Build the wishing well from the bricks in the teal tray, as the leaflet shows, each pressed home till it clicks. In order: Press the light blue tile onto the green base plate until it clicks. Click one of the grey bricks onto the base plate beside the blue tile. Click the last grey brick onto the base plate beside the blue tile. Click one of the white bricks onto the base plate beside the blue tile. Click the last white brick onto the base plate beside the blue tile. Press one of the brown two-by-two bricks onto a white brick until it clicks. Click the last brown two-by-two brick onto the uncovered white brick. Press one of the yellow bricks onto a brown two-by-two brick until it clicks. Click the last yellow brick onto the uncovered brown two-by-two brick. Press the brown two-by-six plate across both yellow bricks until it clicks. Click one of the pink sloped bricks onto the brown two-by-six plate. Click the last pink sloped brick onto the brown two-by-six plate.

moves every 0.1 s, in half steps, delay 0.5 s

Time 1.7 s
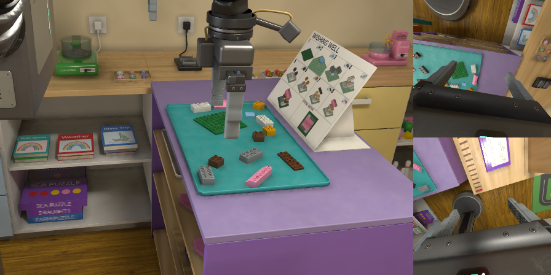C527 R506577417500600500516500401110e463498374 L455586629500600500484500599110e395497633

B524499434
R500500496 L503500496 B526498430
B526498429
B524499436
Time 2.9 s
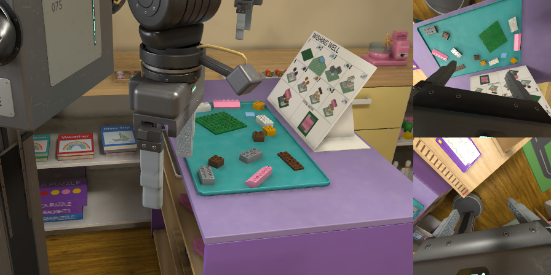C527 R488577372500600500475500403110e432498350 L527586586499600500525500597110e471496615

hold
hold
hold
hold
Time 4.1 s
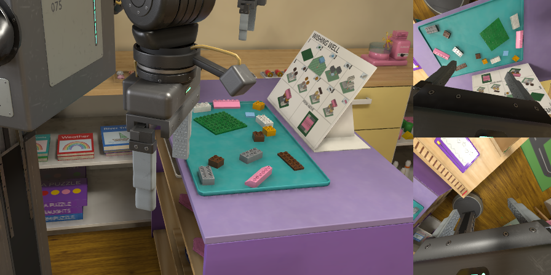C527 R488577371500600500475500403110e430498350 L527586586500600500526500597110e474497613

L492502533496488497500e471506519
L490504538496486496500e469512522
L487506542496484496500
L485510546496484496500
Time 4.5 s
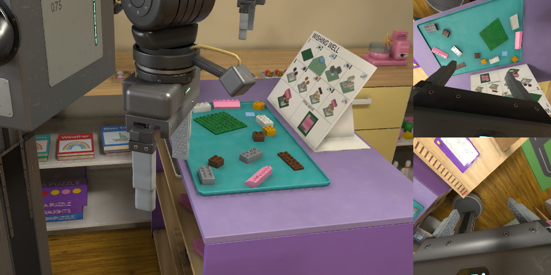C527 R488577371500600500475500403110e430498350 L527586588501600500523500597110e473497615

L482516545494482496500e464526531
L482520545492482497500e463528530
L481526543490482498500
L479532539490480498500
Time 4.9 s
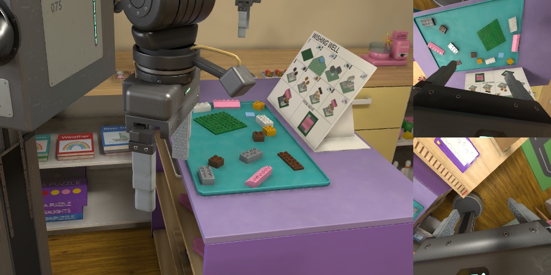C527 R488577371500600500475500403110e430498349 L526587594503600497515502599110e468499619

L478538536488480499500
L479546529488482499500e473556531
L479552521487484502500e476562532
L484556513487486502500e482564527
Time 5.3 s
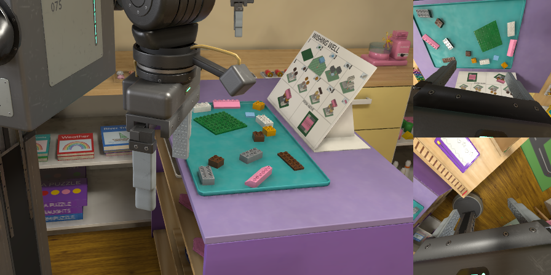C527 R488577371500600500475500403110e430498349 L522590605507599492501508600110e460505626

L487560506486488503500e487566524
L489562496486490503500e496570520
L494564487487492504500e502568517
L498566479487496504500e511570513
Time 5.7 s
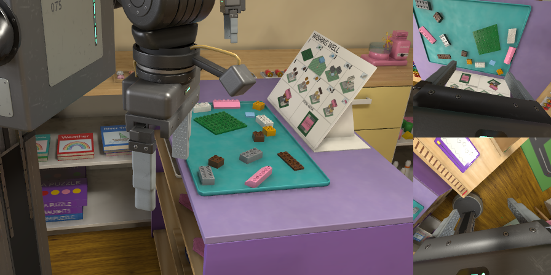C527 R487577371500600500475500403110e430498349 L517599612509598484488517598110e452515633

L504562473489498505500e518566509
L508560467491500504500e528562502
L511556463492502506500e530556503
L515548459494506505500e539550498
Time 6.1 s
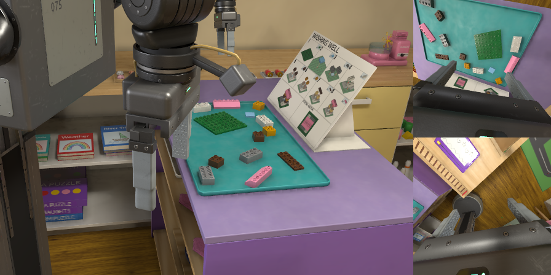C527 R488577371500600500475500403110e430497349 L515610613509597475480526595110e449529638

L519544457496508504500e546540493
L522538460499508503500e549532491
L524530463502508504500e549526487
L526522467504510503500e550520484
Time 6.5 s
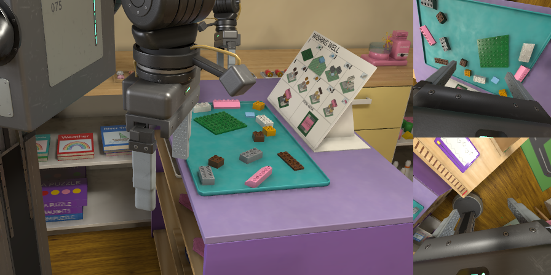C527 R488577371500600500475500403110e430498350 L516625606505594467477534591110e453543640

L526518471505512502500e550514484
Re500498500 L527510478507510501500e549500482
L529504486512510501500e547490483
L531496491513510500500e547484479
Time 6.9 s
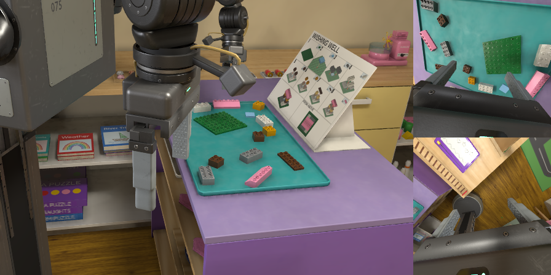C527 R488577371500600500475500403110e430498349 L519633599501593464480535591110e462552639

L532492497515510499500e545476478
L529490504515508499500e538474481
L527486509514508497500e532470479
L525482514514506497500e527470482
